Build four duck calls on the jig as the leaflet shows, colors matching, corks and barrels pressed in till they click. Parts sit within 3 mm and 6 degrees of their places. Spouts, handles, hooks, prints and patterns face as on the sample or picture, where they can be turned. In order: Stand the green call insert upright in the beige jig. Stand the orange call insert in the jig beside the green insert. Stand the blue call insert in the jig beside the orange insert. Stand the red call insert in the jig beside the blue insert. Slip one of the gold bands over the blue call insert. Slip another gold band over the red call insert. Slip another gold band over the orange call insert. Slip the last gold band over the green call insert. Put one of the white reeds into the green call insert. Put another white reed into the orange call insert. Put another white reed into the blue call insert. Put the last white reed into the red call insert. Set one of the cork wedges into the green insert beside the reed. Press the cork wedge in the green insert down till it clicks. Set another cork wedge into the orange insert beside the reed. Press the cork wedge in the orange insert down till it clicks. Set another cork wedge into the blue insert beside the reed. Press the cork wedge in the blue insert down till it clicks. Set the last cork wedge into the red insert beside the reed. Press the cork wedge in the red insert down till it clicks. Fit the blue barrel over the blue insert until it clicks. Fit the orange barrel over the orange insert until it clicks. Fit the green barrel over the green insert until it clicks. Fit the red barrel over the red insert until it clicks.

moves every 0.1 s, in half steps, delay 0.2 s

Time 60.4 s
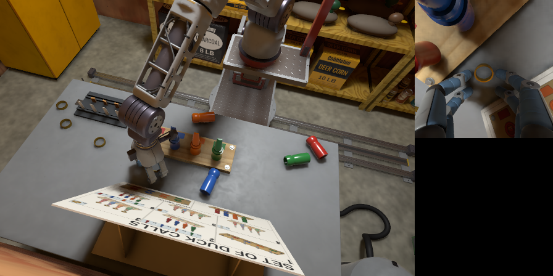C558 R468677331495600497559500419042t518471647i518528647m482529646r482471647e516560397

Rt500506500i500495500m500495500r500505500
Rr500505500
Rt500503499i500497499r500503499
Rt500505499i500494499m500495499r500506499
hold
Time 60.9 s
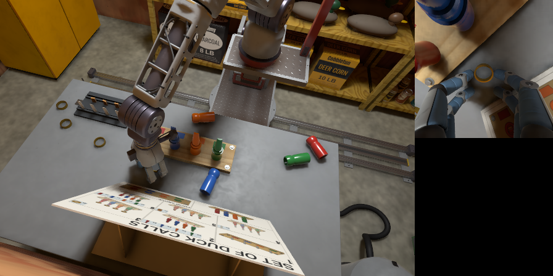C558 R468677331495600497559500419034t518475647i518525647m482525646r482475647e515560397

hold
Ri500494499m500498499
hold
Ri500495499
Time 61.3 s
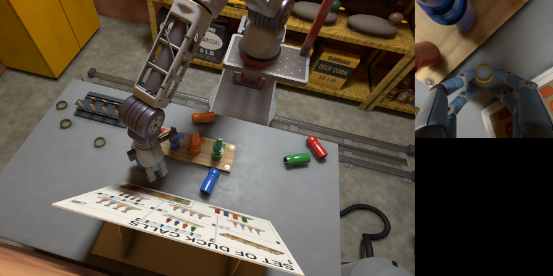C558 R468677331495600497559500419032t518477647i518524646m482520645r482481646e515560397

Ri500496500m500501501r500499501
R500496500t500502499i500497499m500502501r500498500
R500480500i500497500r500498500
R501450501500502500500t500502500
R503418503500504500500t500503499i500496499m500499500r500501500
R506396510500508500500t500504499i500494498r500502499
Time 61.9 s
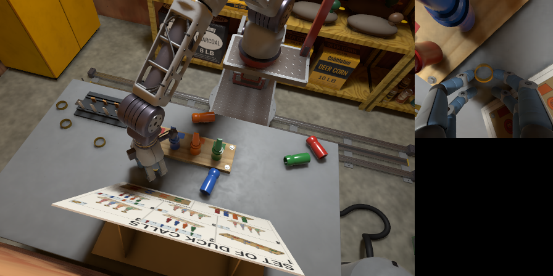C558 R468675331495600497559501419032t518476646i518525647m482521646r482479646e516559397

R512384519500514500500i500495499r500502500
R519394534500524500500
R531418550500536500500t500503499i500496499m500501500r500499500
R539448562500546500500i500497499
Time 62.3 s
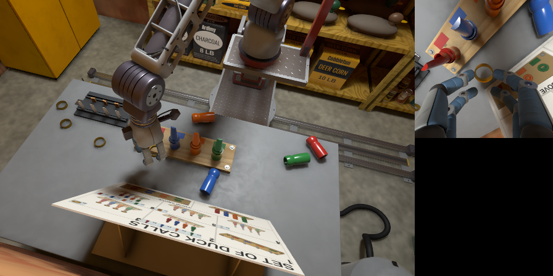C558 R470653334495600497552500415032t518477646i518524647m482520646r482480646e521549405

R543476569500552500500t500502500r500498500
R536498562500546500500
R524510542500530500500t500503500i500494499m500499500r500501500
R514512522500516500500t500504499
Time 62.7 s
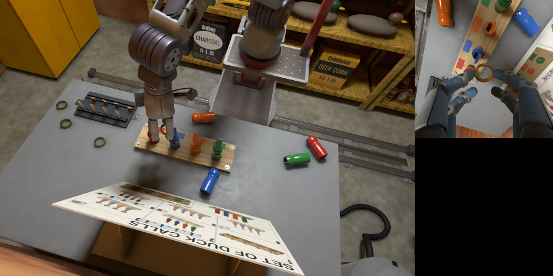C558 R478643347493600499521500402032t518477647i518525647m482521646r482479646e529538416

R505506509t500503499i500496499r500501500
Rm500501500r500499500
Rt500502499i500497499
hold
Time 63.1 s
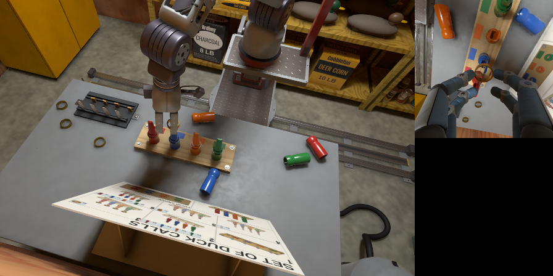C558 R480645351493600499510500401032t518477647i518524647m482520646r482480645e532535420

Rm500501501r500499501
Ri500496499m500499500r500500501
Rt500504500i500494499m500498500r500502500
Rt500504499
Rt500503499i500496499r500501499
Rm500501500
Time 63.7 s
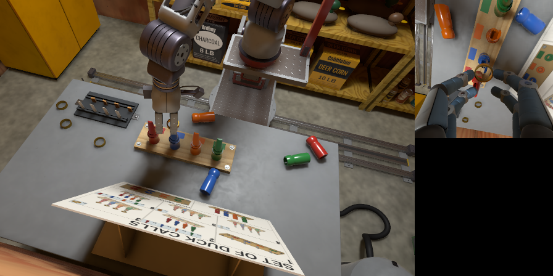C558 R480645351493600499511500401032t518477647i518524647m482521646r482479646e532535420

Ri500497499r500499500
R501510499t500502499m500502500r500498500
R500526497t500502500r500498501
R500548497i500497500
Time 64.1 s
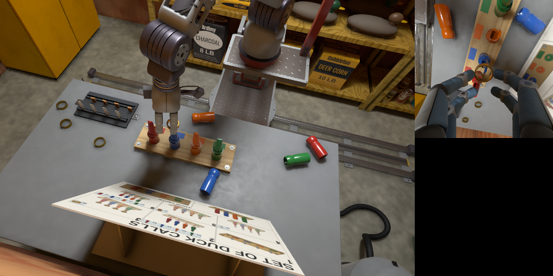C558 R480645351493600499511500401032t518477647i518524647m482521646r482480645e532535420

R499562499t500504500i500495499m500498500r500502500
R500562500t500504499
R500546500t500503499i500496499m500499500r500501500
R500532500t500502499m500501500r500499500
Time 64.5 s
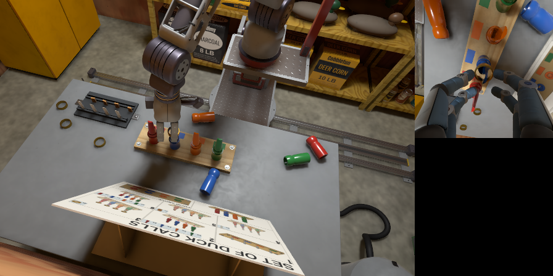C558 R480656351493600499511500401032t518477647i518524647m482521646r482479646e529538416

R500524500i500497499
R500516500t500501500i500498500
R500508500t500501500i500500501m500499500r500501500
Rt500499500i500501500m500499500r500501500
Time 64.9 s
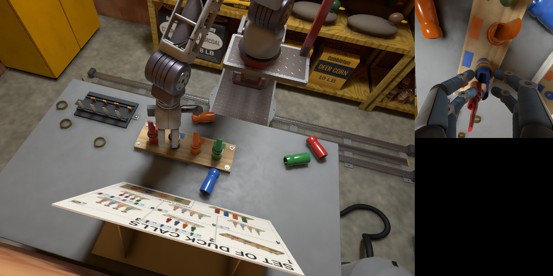C558 R480662351493600499511500401032t518477647i518524647m482521646r482479646e527540413

Rm500501500r500499500
Rt500499500i500501499
Rt500499500i500502500m500502500r500498500
Rt500495500i500505500m500505500r500495500
Rm500507500r500493500
Ri500502500
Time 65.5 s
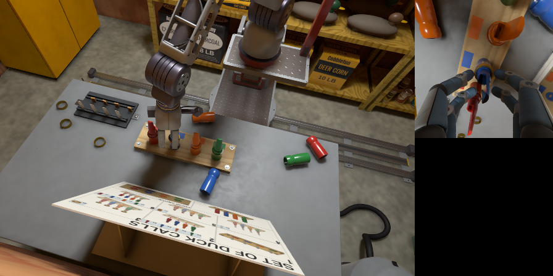C558 R480663351493600499511500401036t518475647i518527647m482522646r482478646e527541413

hold
hold
Rr500499501
hold
Rr500499500
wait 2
R500484500
R500462500
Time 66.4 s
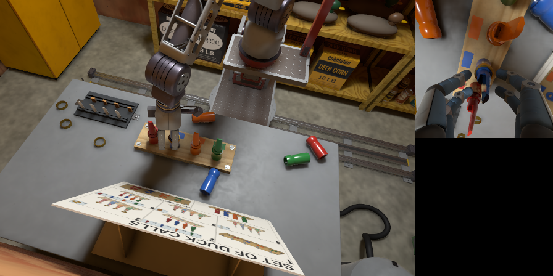C558 R480663351493600499511500401044t518470647i518530647m482529646r482471647e527541413

R493430501
R482408500
R459398502
R435408502
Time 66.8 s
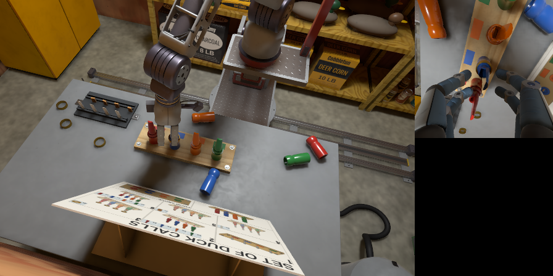C558 R480655351493600499511500401044t518470647i518530647m482529646r482470646e529538416

R406442503501500499500
R386478505
R377512503
R379532503500500500500
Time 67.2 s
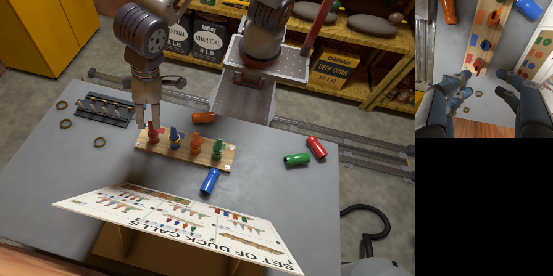C558 R467637351493600499511500401044t518470647i518530647m482529646r482470646e526537420

R384550502
R389560505
R399574504
R412586503
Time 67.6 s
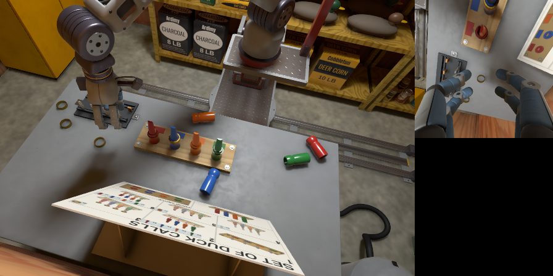C558 R441642352495600500511500401044t518470647i518530647m482529646r482470646e510549415

R433596500500500500500
R455598500
R477578499
R492548500
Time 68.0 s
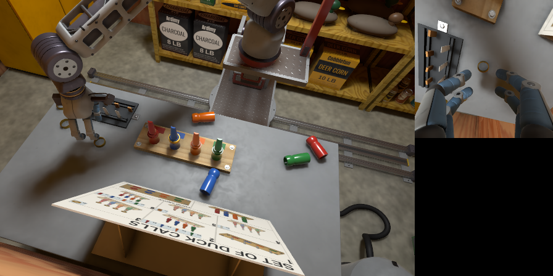C558 R423660353495600500511500401044t518470647i518530647m482529646r482470646e495565410

R499522501
hold
hold
hold
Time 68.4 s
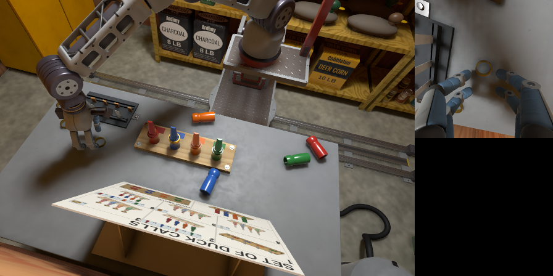C558 R420672353495600500511500401044t518470647i518530647m482529646r482470646e492572408

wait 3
R501512499
R501526499
R499532499
R499526499
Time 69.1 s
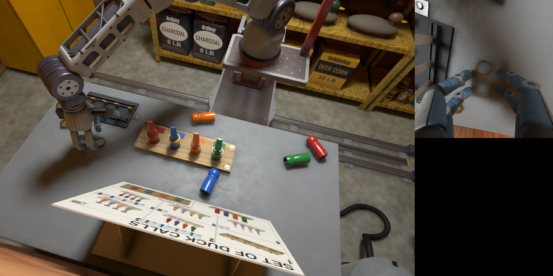C558 R420673353495600500511500401044t518470647i518530647m482529646r482470646e492572408

R500514500
hold
hold
Rt500503499i500498500m500499500r500501500
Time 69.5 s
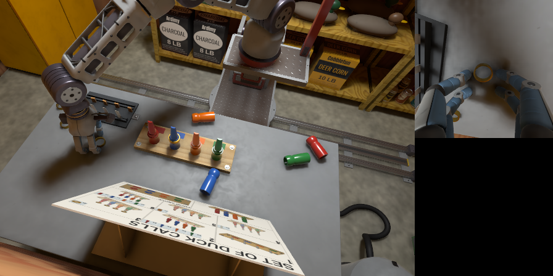C558 R420678353495600500511500401043t518470647i518530647m482529646r482470646e491575407

Rt500506500i500495500m500496501r500505501
Rr500505500
Ri500495500m500495500r500505500
Rt500502499r500503499
Rt500505499i500495499m500494499r500506499
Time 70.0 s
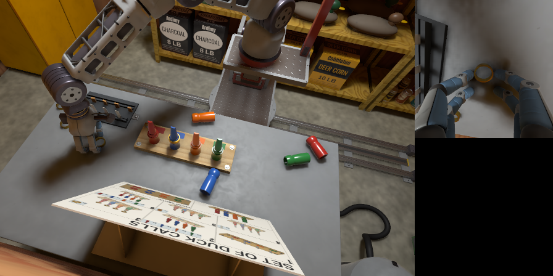C558 R420678353495600500511500401035t518475647i518526647m482526647r482474647e490575407

R500504500m500495499
Ri500495499
hold
R500504500
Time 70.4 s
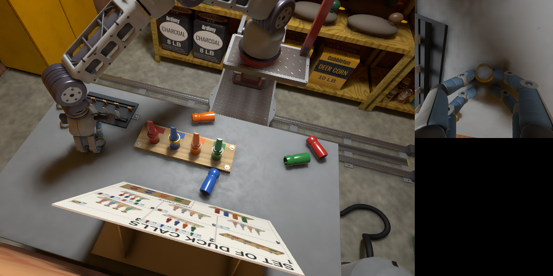C558 R420678353495600500511500401032t518477646i518525646m482520646r482480646e490575407

Rt500502500i500497500m500501500r500499500
R500502500m500502500
R500490500i500498500
R503474500t500501500r500498501
R515444502
R531422502m500501500r500499500
R554412503
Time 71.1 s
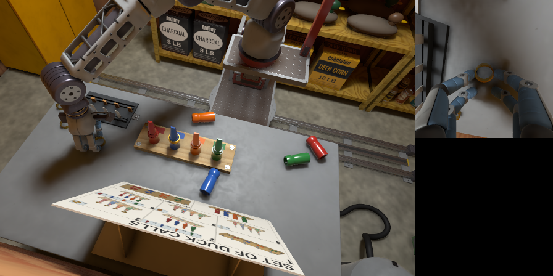C558 R420675353495600500511500401032t518477647i518525647m482521646r482479646e491573408

R572416503
R588424505
R593434505r500499500
R599442506
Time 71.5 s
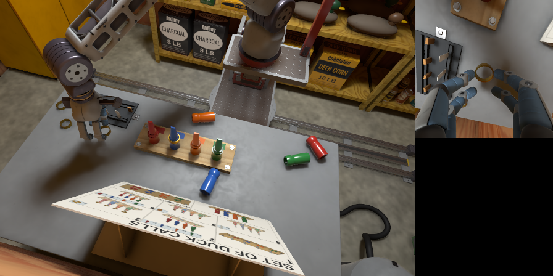C558 R430658354494600499511500401032t518477647i518525647m482522646r482478646e501559412

R602450506
R596464505
R582480505
R554502503
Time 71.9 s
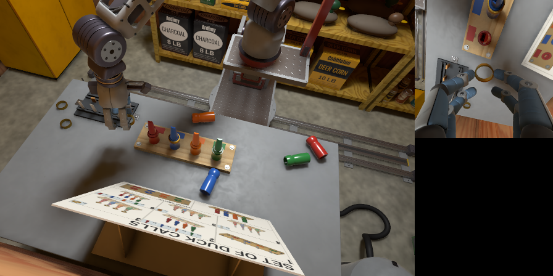C558 R454644355494600499511500401032t518477647i518525647m482522646r482478646e519541418

R525514501
R508514500
hold
hold
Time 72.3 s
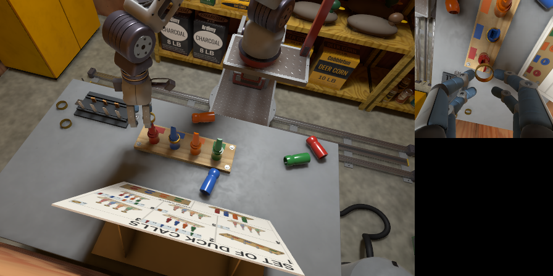C558 R463644355494600500511500401032t518477647i518525647m482522646r482478646e523539420

hold
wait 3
R497518500
R497536500
R497556500
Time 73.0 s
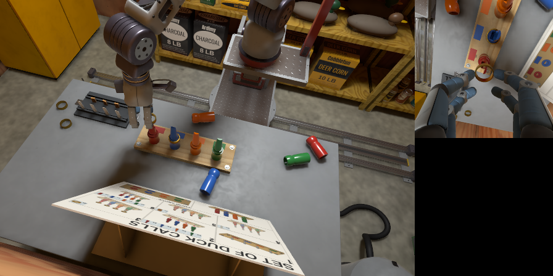C558 R464645355495600500511500401032t518477647i518525647m482522646r482478646e523539419

R500564500499500501500
R500558500
R501538501
R501526501
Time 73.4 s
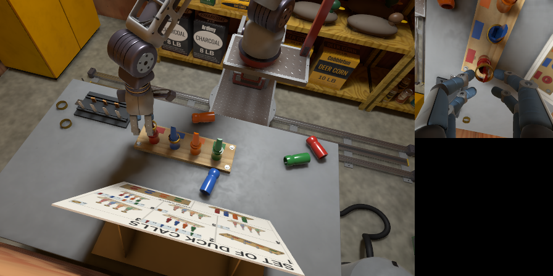C558 R463656355495600500511500401032t518477647i518525647m482522646r482478646e520542416

R500520500i500499499
R500512500t500501500i500499500
Rt500499500i500501500
Rm500501500r500499500
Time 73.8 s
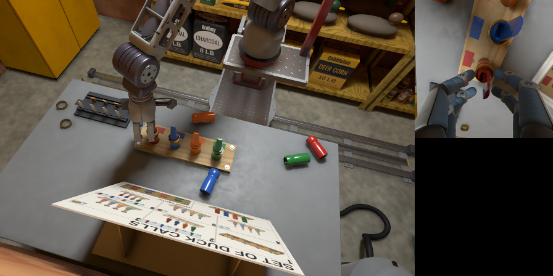C558 R463662355494600499511500401033t518477647i518525647m482522646r482478646e518544414

Rt500498500i500501500m500502500r500498500
Ri500501500m500502500r500498500
Rt500496500i500503500m500504500r500496500
Rt500495500i500504500m500506501r500495501
Ri500503500
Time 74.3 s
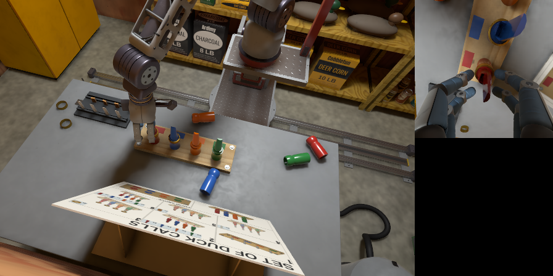C558 R463663355494600499511500401036t518475647i518527647m482524646r482476646e518544414

Ri500501499r500497500
hold
Ri500499500
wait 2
R499484499
R493468501
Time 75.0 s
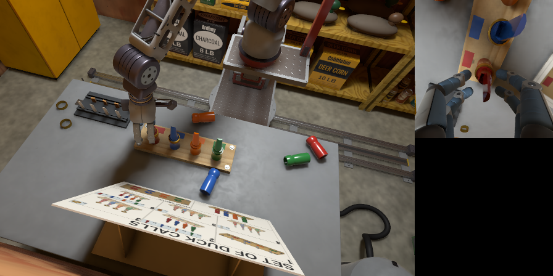C558 R463663355494600499511500401043t518470647i518530646m482529647r482471646e518544414

R468458507
R438462512
R406484517
R385508522
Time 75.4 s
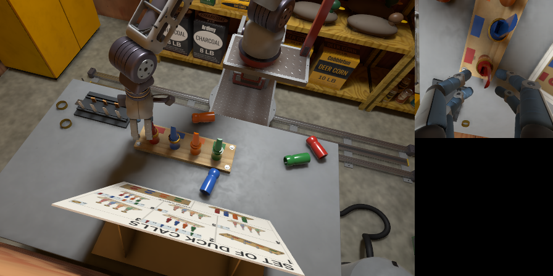C558 R461657356494600499511500401043t518470647i518529647m482529647r482471646e518543416

R377526524
R377528524
R377530521
R378530523501500501500
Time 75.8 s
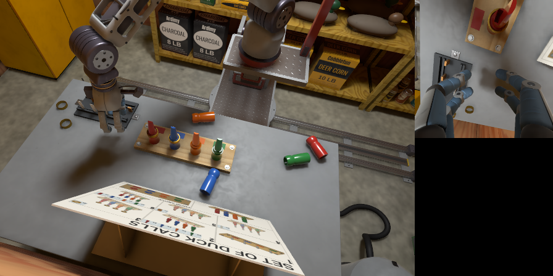C558 R438657360495600499511500401043t518470647i518529647m482529647r482471646e506551416

R378530523
R378530523
R383532522
R394534519
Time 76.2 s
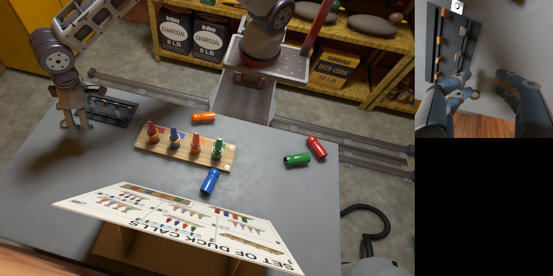C558 R412664365495600500511500401043t518470647i518529647m482529647r482471646e489568416

R424530514
R454522509
R480510502
R493504501500500500500
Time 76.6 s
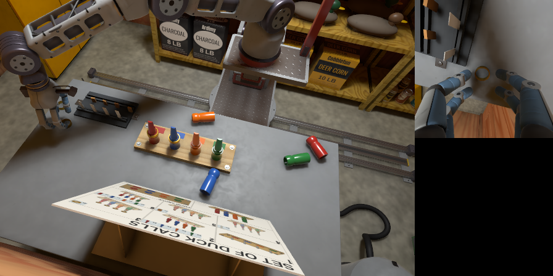C558 R391671370495600500511501401043t518470647i518529647m482529647r482471646e476592416

hold
hold
hold
hold
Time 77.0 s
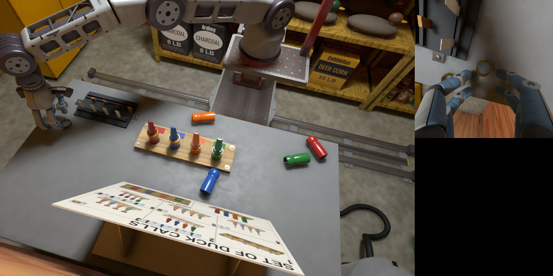C558 R389672370495600500511500401043t518470647i518529647m482529647r482471646e474597416

hold
R499514499
R499526499
R499532499
R500524500
